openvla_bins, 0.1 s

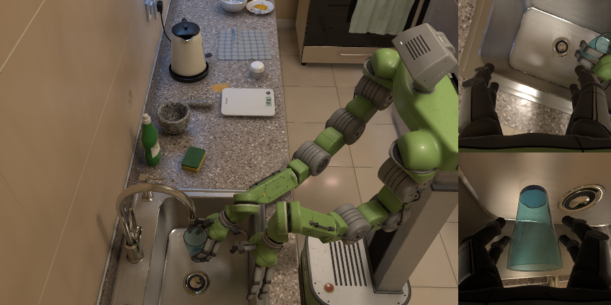R -110 313 1484, -65 60 47, 20 72 -66, 92, tips 18 -55 147, 18 53 147, -18 53 147, -18 -54 147. L 50 339 1237, -39 70 59, -30 -71 64, 126, tips 18 74 147, 18 -74 147, -18 -74 147, -18 74 147. Camera 2112, 0 -68 -74

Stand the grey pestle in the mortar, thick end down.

128 128 128 128 128 128 206 128 128 128 128 128 128 128 128 128 128 128 128 128 128 128 128 128 128 255 128 128 128 128 128 128 128 128 128 128 128 128
